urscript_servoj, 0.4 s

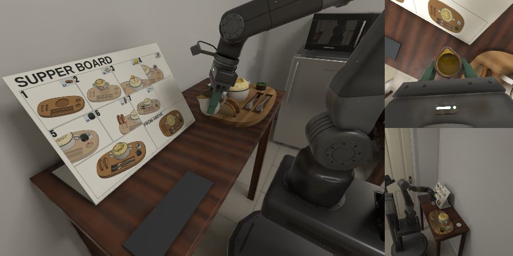R joints -20 1 109 5 54 161, 394 69 106, 23 16 -96, 59 -80 0, 59. Torso joints 308. Base. Camera 122 530 365, 50 -67 -54, -81 -59 -2
servoj([-0.3449, 0.0251, 1.9042, 0.0939, 0.9432, 2.8042])
rq_move(117)
set_torso([0.308])
set_base([0.000, 0.000, 0.0000])

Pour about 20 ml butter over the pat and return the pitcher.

servoj([-0.5995, 0.1079, 1.8810, 0.1251, 0.8110, 2.8013])
rq_move(148)
set_base([0.000, 0.000, 0.0001])
